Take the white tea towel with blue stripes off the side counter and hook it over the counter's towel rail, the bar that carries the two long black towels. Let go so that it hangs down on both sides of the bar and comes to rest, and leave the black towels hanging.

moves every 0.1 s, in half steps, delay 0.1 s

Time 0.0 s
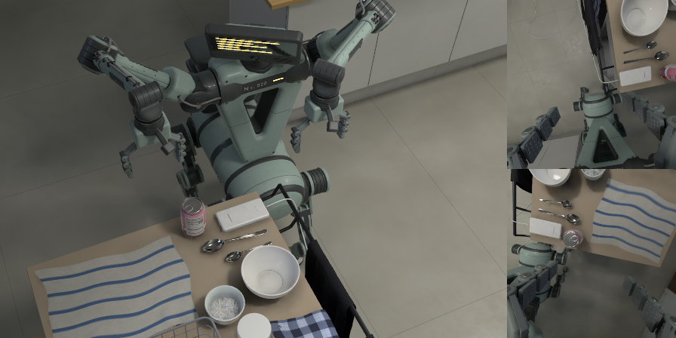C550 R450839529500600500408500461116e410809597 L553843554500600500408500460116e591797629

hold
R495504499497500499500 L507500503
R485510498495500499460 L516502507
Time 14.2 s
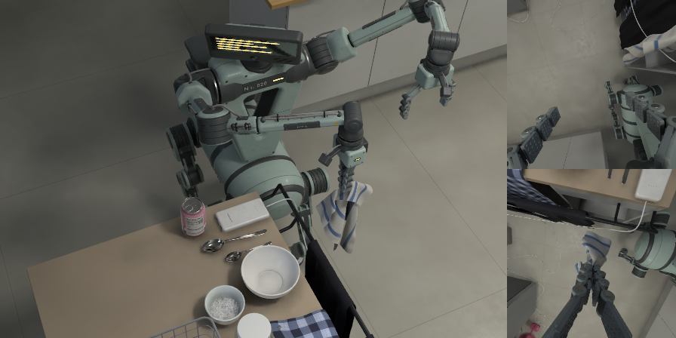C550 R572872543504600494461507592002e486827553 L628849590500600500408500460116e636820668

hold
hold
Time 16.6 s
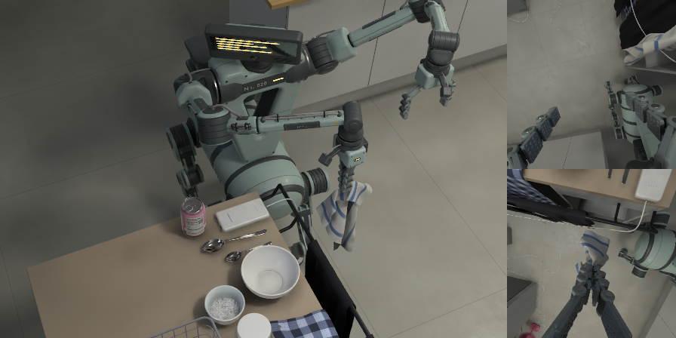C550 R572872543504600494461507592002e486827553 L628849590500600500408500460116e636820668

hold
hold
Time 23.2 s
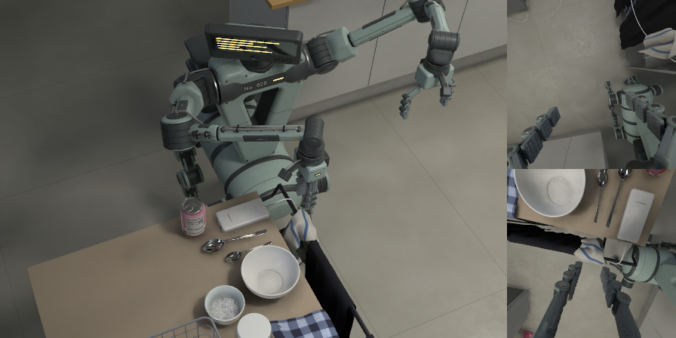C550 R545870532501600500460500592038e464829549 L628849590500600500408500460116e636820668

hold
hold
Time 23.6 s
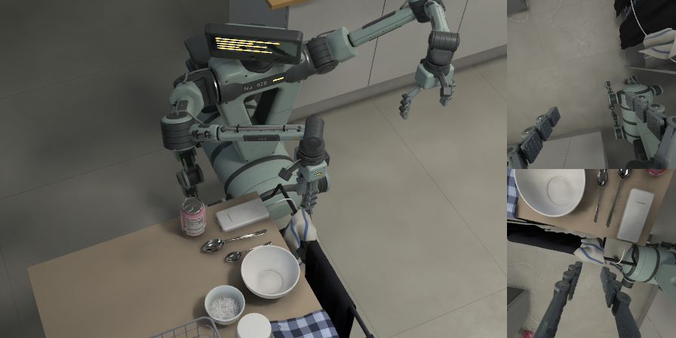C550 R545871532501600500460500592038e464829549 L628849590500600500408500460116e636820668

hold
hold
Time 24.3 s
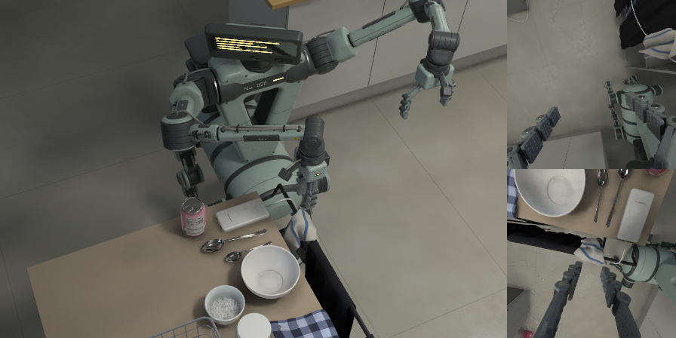C550 R545871532501600500460500592038e464829549 L628849590500600500408500460116e636820668

done
